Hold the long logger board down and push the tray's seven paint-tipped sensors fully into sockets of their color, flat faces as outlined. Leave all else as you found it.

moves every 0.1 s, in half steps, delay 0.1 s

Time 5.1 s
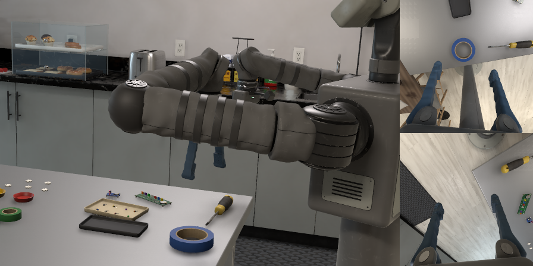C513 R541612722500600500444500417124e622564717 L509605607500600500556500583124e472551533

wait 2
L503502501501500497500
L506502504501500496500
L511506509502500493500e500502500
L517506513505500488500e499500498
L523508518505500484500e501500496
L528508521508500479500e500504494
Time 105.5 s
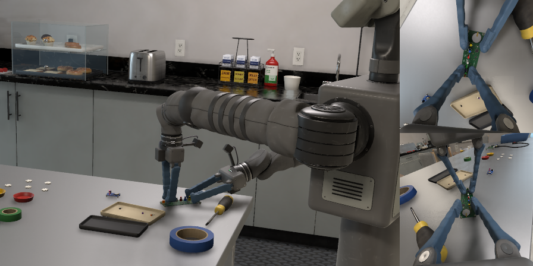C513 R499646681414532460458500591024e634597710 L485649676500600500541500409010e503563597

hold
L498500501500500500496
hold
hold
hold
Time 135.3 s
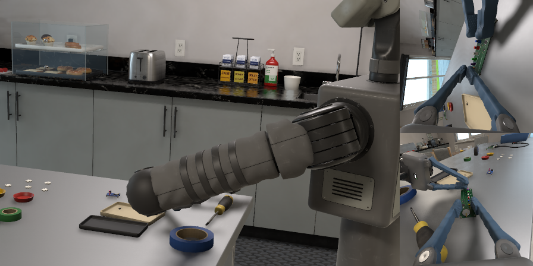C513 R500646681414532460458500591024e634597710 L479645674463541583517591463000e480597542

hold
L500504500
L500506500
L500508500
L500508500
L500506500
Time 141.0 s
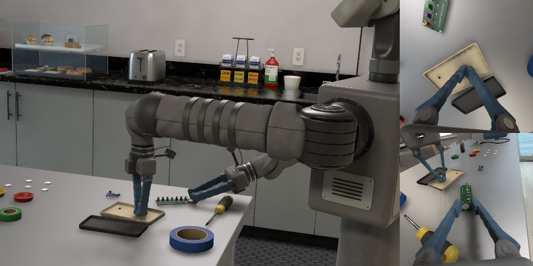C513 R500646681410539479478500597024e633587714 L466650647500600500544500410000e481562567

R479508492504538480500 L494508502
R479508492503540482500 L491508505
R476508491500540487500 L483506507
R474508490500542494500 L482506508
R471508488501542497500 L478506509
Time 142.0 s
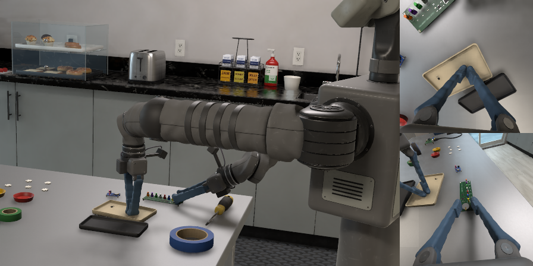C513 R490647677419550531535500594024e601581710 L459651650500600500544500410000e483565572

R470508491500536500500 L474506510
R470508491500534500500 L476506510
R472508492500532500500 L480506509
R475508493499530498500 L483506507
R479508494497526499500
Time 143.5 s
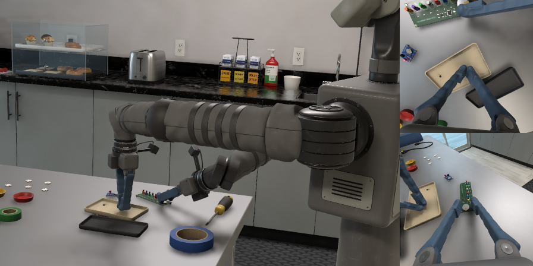C513 R481646675436550558567499575024e581594694 L454648652500600500544500410000e486566577

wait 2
R505476503500500500527 L500478494500500500540
R515452508e511472522 L503452482500500500540
R537418524 L507418456500500500540e463432438
R563398539 L513398429500500500540
R584390553500500500500 L517390402499500498540
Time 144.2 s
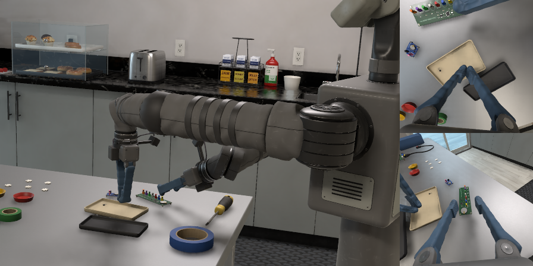C513 R486635678435550558566500575051e585588700 L454637647499600501544501410015e481557568

R594396558 L521396388499500498526
R582422551 L519420402
R561446539 L517446427
R535472522 L510474459
hold
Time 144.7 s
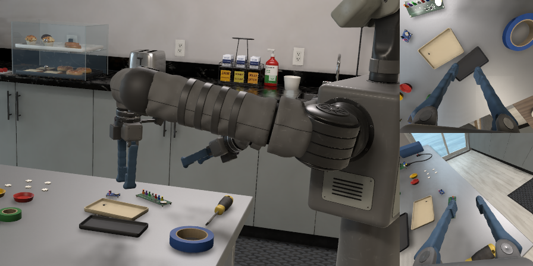C513 R501619687435550557566500575051e600581709 L458622629499600502544502410041e475546548

hold
hold
hold
hold
hold
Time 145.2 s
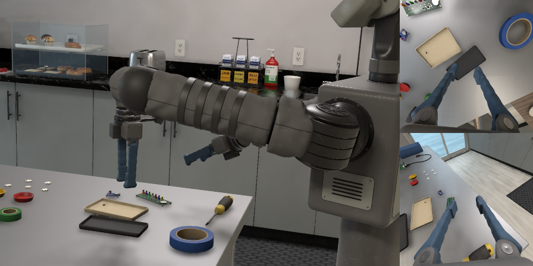C513 R502618688435550558566500575051e602580710 L458621628500600501544501410041e475545546

hold
hold
hold
hold
hold
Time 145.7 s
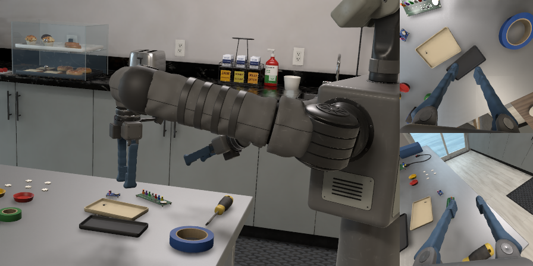C513 R502618688435550558566500575051e602580710 L458621628500600500544500410041e475545547

done
